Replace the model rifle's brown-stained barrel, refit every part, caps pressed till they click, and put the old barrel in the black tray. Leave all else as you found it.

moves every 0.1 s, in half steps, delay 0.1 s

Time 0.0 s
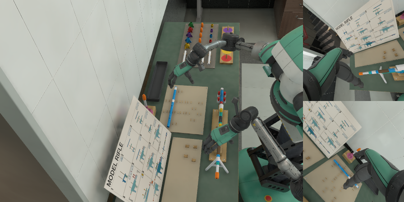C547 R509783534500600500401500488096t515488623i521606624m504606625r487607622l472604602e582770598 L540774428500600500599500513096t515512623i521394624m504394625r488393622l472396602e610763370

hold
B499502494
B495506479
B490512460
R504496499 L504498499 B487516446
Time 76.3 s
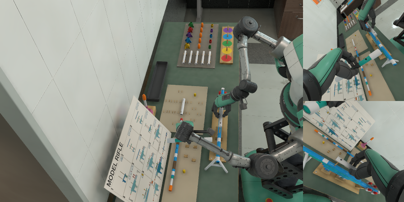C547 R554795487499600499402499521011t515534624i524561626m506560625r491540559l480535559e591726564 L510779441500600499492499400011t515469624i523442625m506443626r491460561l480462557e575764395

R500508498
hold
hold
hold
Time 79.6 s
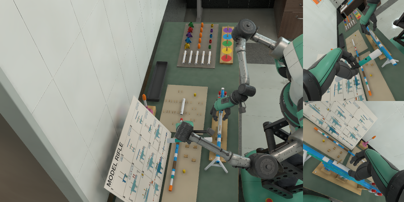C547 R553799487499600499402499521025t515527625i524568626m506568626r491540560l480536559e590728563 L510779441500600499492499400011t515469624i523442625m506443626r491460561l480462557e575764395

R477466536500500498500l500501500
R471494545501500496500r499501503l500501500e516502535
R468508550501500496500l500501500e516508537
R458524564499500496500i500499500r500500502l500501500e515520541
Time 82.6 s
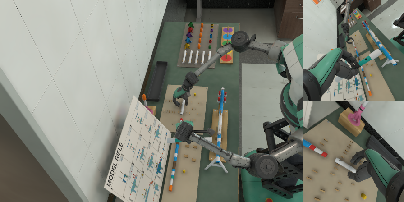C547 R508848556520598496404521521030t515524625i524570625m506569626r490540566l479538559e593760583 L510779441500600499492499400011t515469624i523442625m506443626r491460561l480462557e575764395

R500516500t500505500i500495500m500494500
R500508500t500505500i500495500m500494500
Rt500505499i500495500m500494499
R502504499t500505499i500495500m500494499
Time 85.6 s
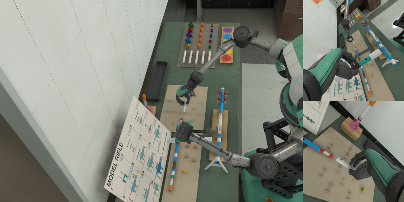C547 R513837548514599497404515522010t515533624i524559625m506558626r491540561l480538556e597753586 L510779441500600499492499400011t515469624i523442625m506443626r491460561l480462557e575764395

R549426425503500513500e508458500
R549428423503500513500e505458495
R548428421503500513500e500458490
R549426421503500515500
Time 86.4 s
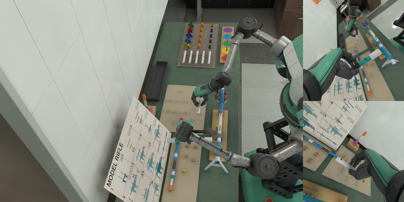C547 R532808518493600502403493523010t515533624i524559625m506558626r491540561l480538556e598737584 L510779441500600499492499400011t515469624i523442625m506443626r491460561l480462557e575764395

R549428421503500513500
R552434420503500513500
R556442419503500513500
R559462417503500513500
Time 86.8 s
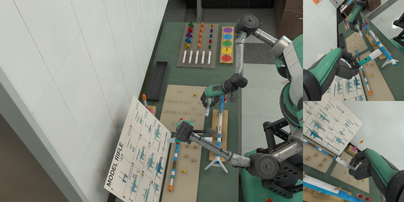C547 R542793503483598504404482523010t516533624i524559625m506558626r491540561l480538556e595729575 L510779441500600499492499400011t515469624i523442625m506443626r491460561l480462557e575764395

R558484421504500511500e478470419
R542512442502500509500
R524528467
R509528488
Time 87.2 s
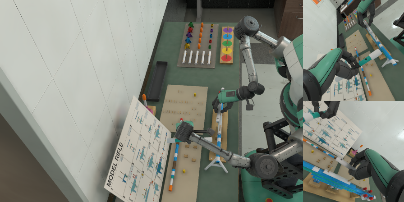C547 R552789488474596507406473523010t516533624i524559625m506558626r491540561l480538556e591723560 L510779441500600499492499400011t515469624i523442625m506443626r491460561l480462557e575764395

R503516497
hold
R502502500
hold
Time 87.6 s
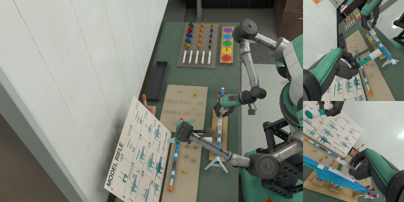C547 R553793486474596507407473523010t516533624i524559625m506558626r491540561l480538556e589725557 L510779441500600499492499400011t515469624i523442625m506443626r491460561l480462557e575764395

R500500500
hold
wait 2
R501506502502494499500
R501514502505490497500
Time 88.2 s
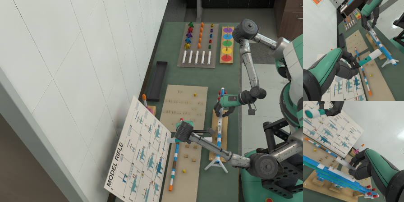C547 R553793486474596507407473523010t516533624i524559625m506558626r491540561l480538556e589725557 L510779441500600499492499400011t515469624i523442625m506443626r491460561l480462557e575764395

R500516502503490497500
R500512500
hold
hold
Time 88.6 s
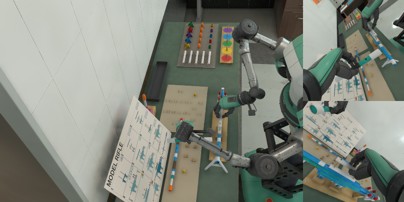C547 R553796487475597507405474517010t516533624i524559625m506558626r491540561l480538556e589726558 L510779441500600499492499400011t515469624i523442625m506443626r491460561l480462557e575764395

hold
hold
hold
R500518500
R500534500
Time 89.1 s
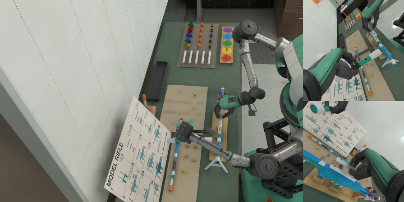C547 R553796487475597507405474517010t516533624i524559625m506558626r491540561l480538556e589726558 L510779441500600499492499400011t515469624i523442625m506443626r491460561l480462557e575764395

R500542500
R500536500
R502526500
R502514500
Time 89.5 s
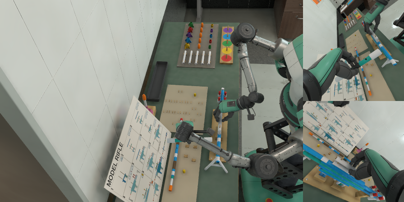C547 R553804487475597507405475517010t516533624i524559625m506558626r491540561l480538556e587729557 L510779441500600499492499400011t515469624i523442625m506443626r491460561l480462557e575764395

hold
R500502500
hold
hold
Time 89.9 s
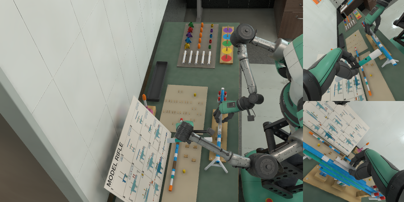C547 R553806487475597507405474517010t516533624i524559625m506558626r491540561l480538556e586730556 L510779441500600499492499400011t515469624i523442625m506443626r491460561l480462557e575764395

hold
Rt501507498i500497499m500496498l500499501
R500500500t500499500i500499500m500499500l500500501 L503500503
Ri500501500m500501500l500501500 L513502513500488500500
R502494500t500499500i500502500m500502500l500501499 L527504527500474500500
R502474500t500499500i500503500m500503500 L537506535502464500500
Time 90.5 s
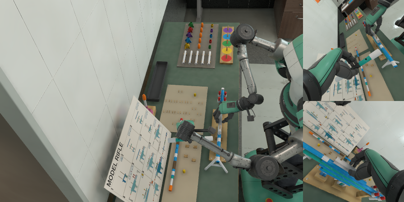C547 R553806487475597507405474517013t516531624i524560625m506559626r491540560l480538557e586730556 L511779443500600499497499400011t515469624i523442625m506443626r491460561l480462557e576765394

R500452502t500498500i500503500m500503500 L542506539502462500500
R494432509500498500500t500492500i500508500m500510500r500500502l500500502 L544506541502460500500e530514460
R485424521500494498500t500491500i500510500m500511499 L544506541500460500500e527506465
R467436544502484492500l500501503 L544506541500460498500
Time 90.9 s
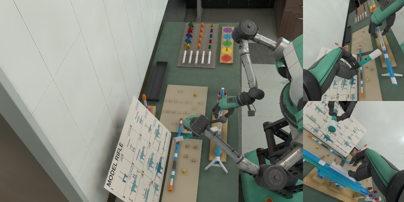C547 R553796488475597507405474516025t516526624i524566625m506567626r491540561l479538557e589727559 L519780451500600499524500403011t515469624i523442625m506443626r491460561l480462557e581770386

R452458565501472488500r499500502l500500501 L542508541502460499500
R440474578501466486500l500500501 L539508542502460499500
R440478580499466485500r500500502l500500501 L541508545500460500500
R440478578501466486500r500500502 L541506543500460500500
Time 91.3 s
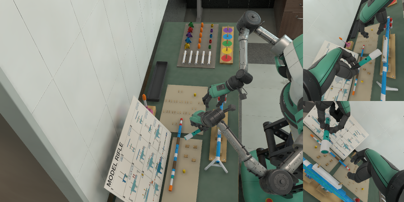C547 R543788500483598503401483498035t515522624i524572625m506572625r490540564l479538559e598726577 L527782459501600500550500413011t515469624i523442625m506443626r491460561l480462557e586771381

R443478577501466486500r500500502 L542506541500462500500
R443480575502466484500 L542506539500462498500
R444482573501466486500 L542508541500460498500
R452484563501472488500 L541506543500460500500
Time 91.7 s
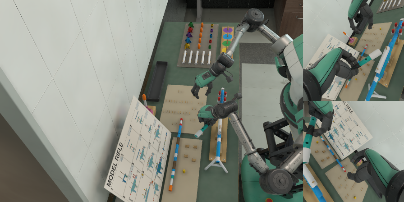C547 R532783514494600501403494474036t515521624i524572625m506572625r490540566l479539560e607732590 L536784467501600500572499430011t515469624i523442625m506443626r491460561l480462557e585771381

R464488547500478492500 L541508543500460500500
R479492528499486494500 L542508541500460500500
R489496514500492498500 L540508540500460498500
L540512540500460498500e468492550
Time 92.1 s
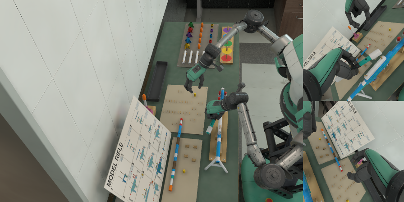C547 R526781523500600499408500461036t515521624i524572625m506572625r490540566l479539560e608736592 L544786476501600500588499453011t515469624i523442625m506443626r491460561l480462557e581771387

L538518540500462500500
L529528532500472500500
L522534522500486500500
L512530509
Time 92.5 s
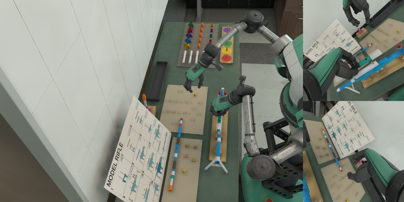C547 R525781523500600500408500461036t515521624i524572625m506572625r490540566l479539560e608736592 L550790483501600500597499475011t515469624i523442625m506443626r491460561l480462557e576771396

L505518503
L500508500500500500500
hold
hold
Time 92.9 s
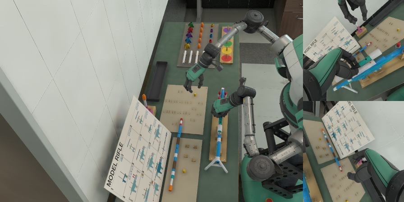C547 R525781523499600500408500461036t515521624i524572625m506572625r490540566l479539560e608736592 L551794484501600500597499475011t515469624i523442625m506443626r491460561l480462557e575773397

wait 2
L500506500500498500500
L500514500
L500518502
L500512500
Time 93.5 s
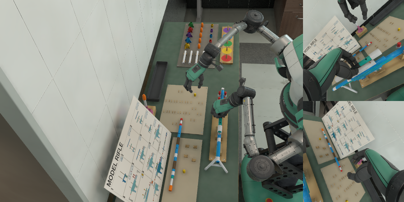C547 R525781523499600500408500461036t515521624i524572625m506572625r490540566l479539560e608736592 L551795484501600500597499476011t515469624i523442625m506443626r491460561l480462557e576773397

L500506500
hold
hold
hold
